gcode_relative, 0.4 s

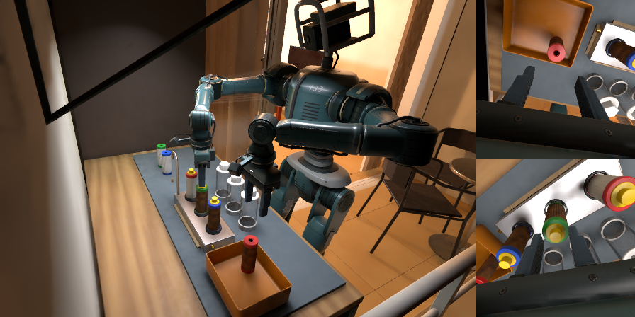R 505 -4 185, -1 2 -100, -33 -94 -1, 36. L 467 263 248, 0 0 -100, 3 -100 0, 58. Base. Camera 824 744 671, -47 -77 -44, -87 49 7

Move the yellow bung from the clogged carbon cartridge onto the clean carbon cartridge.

T1 G91 G1 X0.1 Y-0.7 Z-7.9
